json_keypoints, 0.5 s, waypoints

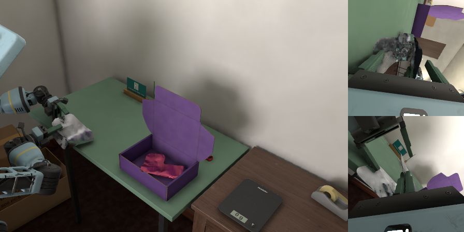R 457 215 86, 94 33 4, 9 -38 92, 2. L 501 279 67, 30 -92 -26, 7 -25 97, 109. Base. Camera 279 -1079 1000, 42 71 -56, 87 -48 5
{"right": {"points": [343.3, 175.9, 80.8, 455.6, 219.4, 75.5, 457.6, 211.0, 95.5]}, "left": {"points": [465.2, 389.0, 98.5, 505.5, 262.6, 129.5, 496.3, 295.1, 4.7]}, "base": [0.0, 0.0, 0.000]}

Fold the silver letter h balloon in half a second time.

{"right": {"points": [351.2, 180.6, 62.4, 463.4, 224.7, 56.9, 464.6, 217.9, 79.7]}, "left": {"points": [470.3, 382.2, 97.5, 514.6, 257.0, 128.8, 504.3, 289.3, 3.5]}}
